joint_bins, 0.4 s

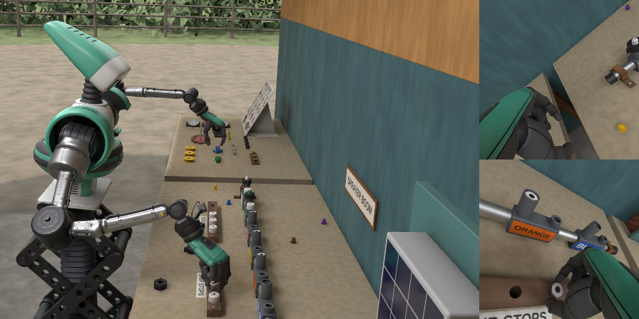R joints -10 51 21 110 36 -72 32, 441 -493 889, 0 1 -100, 89 -46 0, 13, tips 15 28 124, 16 68 125, 7 44 74, -10 40 66, -22 39 59. L joints 74 100 -67 114 84 -54 17, 448 447 1030, 1 0 -100, -100 1 -1, 23, tips 15 -20 124, 15 -73 125, 7 -43 74, -10 -40 66, -21 -39 60. Torso joints 279. Base. Camera 408 -1854 1632, 6 96 -28, 100 -5 4

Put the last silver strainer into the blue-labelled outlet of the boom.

128 128 128 127 128 129 128 14 128 132 128 128 125 128 128 128 128 128 128 128 128 128 128 128 128 128 128 128 128 128 61 128 128 128 128 128 128 128 128 128 128 128 128 128 128 128 128 128 128 128
